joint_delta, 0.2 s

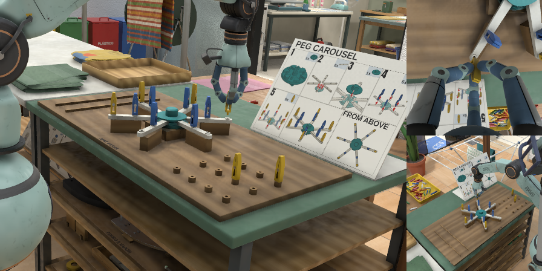R joints -4 43 68 1 60 -53, 619 54 960, 3 3 -100, 55 84 4, 10, tips 0 -10 146, 13 7 147, -13 7 146. Torso joints 285. Base. Camera -295 -907 1302, 62 71 -32, 77 -63 8

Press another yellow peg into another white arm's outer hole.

R503500511509485491490t500506497i485495493m514497493
